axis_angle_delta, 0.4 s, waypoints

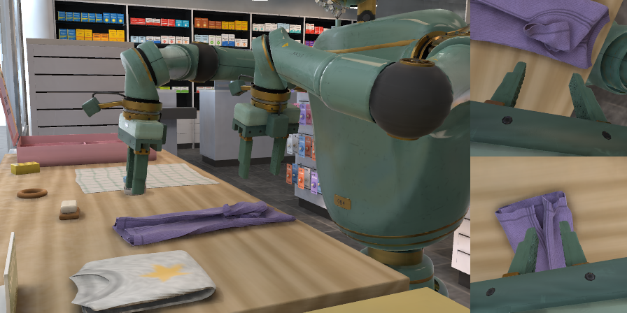R 611 -6 89, 10 -9 -99, 8 -99 9, 29. L 398 67 114, 1 -24 -97, -100 -9 1, 56. Base. Camera 781 823 267, -40 -90 -15, -92 40 1

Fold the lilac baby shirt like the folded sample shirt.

right position: -2.5 0.2 -0.2; rotation: 0.77 0.50 -0.39 3.7; gripper: 3.2
left position: -0.9 -1.6 -0.6; rotation: 0.16 0.16 0.97 16.7; gripper: 5.1
base: 0.0 0.0 0.0
